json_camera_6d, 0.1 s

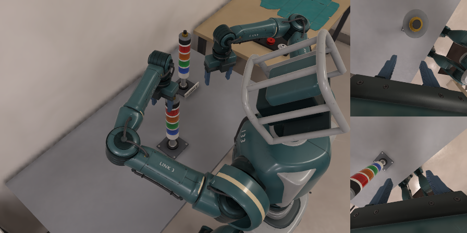R 168 -150 1213, 0 61 79, 94 -28 22, 80. L -47 -42 1105, -1 61 80, 87 40 -29, 55. Base. Camera 1239, 0 -61 -79
{"right": {"position": [0.168, -0.150, 1.213], "rotation": [-0.355, -0.739, 0.573, 0.935, -0.281, 0.217], "gripper": 0.080}, "left": {"position": [-0.047, -0.042, 1.105], "rotation": [0.493, -0.689, 0.530, 0.870, 0.397, -0.294], "gripper": 0.055}, "base": [0.000, 0.000, 0.000]}

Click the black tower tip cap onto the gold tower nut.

{"right": {"position": [0.168, -0.150, 1.213], "rotation": [-0.354, -0.740, 0.572, 0.935, -0.281, 0.216], "gripper": 0.080}, "left": {"position": [-0.073, -0.003, 1.075], "rotation": [0.493, -0.687, 0.534, 0.870, 0.389, -0.304], "gripper": 0.074}, "base": [0.000, 0.000, 0.000]}
